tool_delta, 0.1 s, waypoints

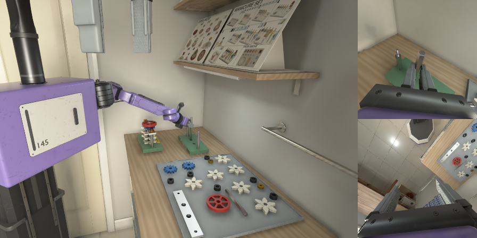R -79 -9 306, 0 100 0, 39 0 92, 94. L 75 442 1254, 59 53 61, 72 1 -70, 15. Base. Camera 572, 0 30 95, 100 -1 0

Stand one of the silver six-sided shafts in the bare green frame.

R501499500 L493500504499500501485 B500500499
